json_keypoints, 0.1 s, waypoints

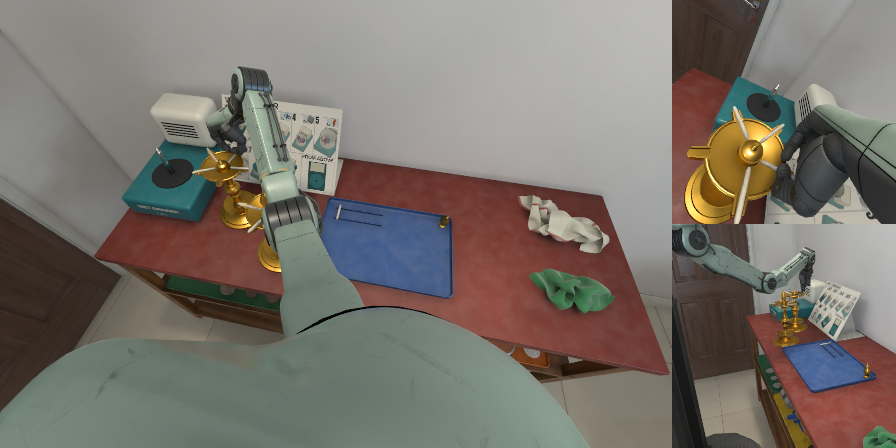R 523 613 242, -4 -1 -100, 4 100 -1, 0, tips 22 42 129, 24 68 132, 8 53 82, -13 49 73. Base. Head 28 57. Camera 92 33 844, 48 26 -84, 47 -88 0
{"arm": {"points": [528.1, 613.6, 361.7, 522.9, 603.0, 241.9, 523.8, 623.0, 241.7], "thumb": [22.0, 42.1, 129.2], "index": [24.4, 67.7, 131.8], "middle": [8.1, 52.7, 82.1], "ring": [-13.4, 49.3, 73.2]}, "base": [0.0, 0.0, 0.000], "head": [0.490, 0.991]}

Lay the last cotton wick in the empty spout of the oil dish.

{"arm": {"points": [529.5, 611.0, 386.3, 524.0, 597.0, 266.4, 525.3, 624.4, 266.3], "thumb": [22.0, 37.2, 129.2], "index": [23.7, 73.8, 130.8], "middle": [8.1, 52.8, 84.8], "ring": [-13.4, 48.4, 77.8]}, "base": [0.7, 0.0, 0.001], "head": [0.485, 0.991]}
